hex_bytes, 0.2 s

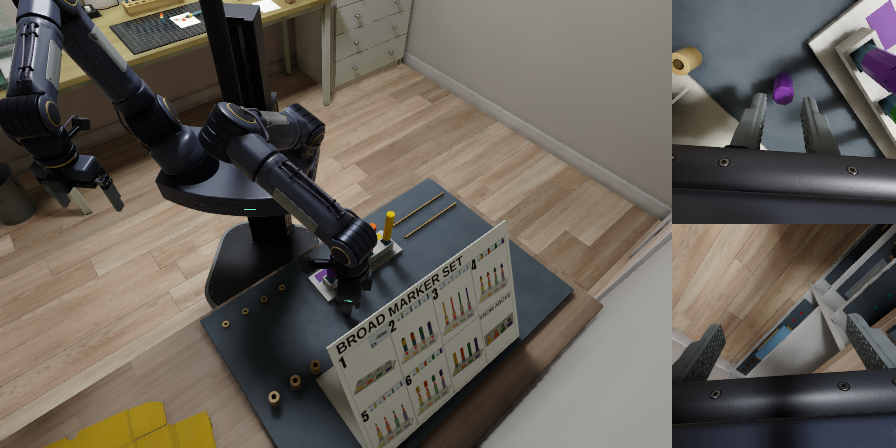R -518 649 564, 0 100 0, 100 0 -9, 110. L 40 803 417, 0 100 1, 9 -1 100, 31. Base. Camera 1726, 1 78 62, 100 -2 0

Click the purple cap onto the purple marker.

8008008008008008000008008028088037F87FCB74800800800
